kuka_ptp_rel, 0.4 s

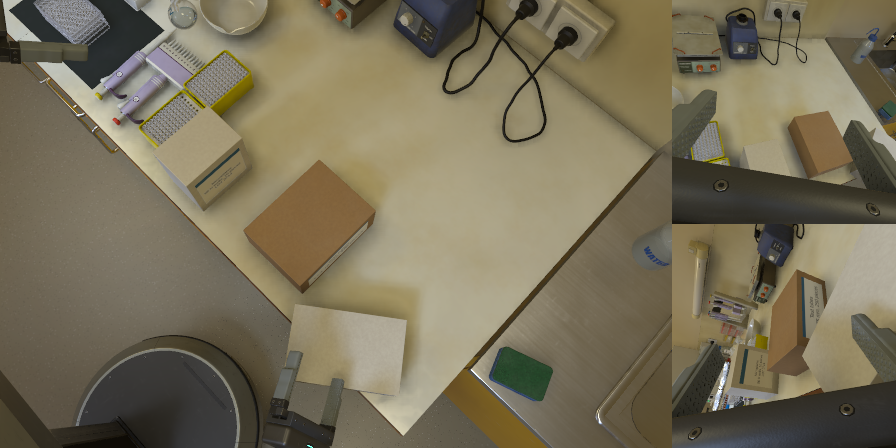R joints -12 60 -38 134 20 -17 -91, 429 -251 164, 85 48 -19, 15 -59 -79, 110. L joints 95 67 -55 138 -69 -13 -41, 516 268 467, 78 -43 -45, -45 -89 8, 110. Torso joints 880. Camera 421 -295 1060, 22 21 -95, 70 -71 1

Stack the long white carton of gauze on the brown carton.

R: PTP_REL {A1 -11.34, A2 -14.00, A3 -1.42, A4 -0.74, A5 12.80, A6 10.43, A7 -9.98}
L: PTP_REL {A1 -0.06, A2 -0.03, A3 -0.02, A4 -0.10, A5 0.04, A6 -0.03, A7 -0.10}
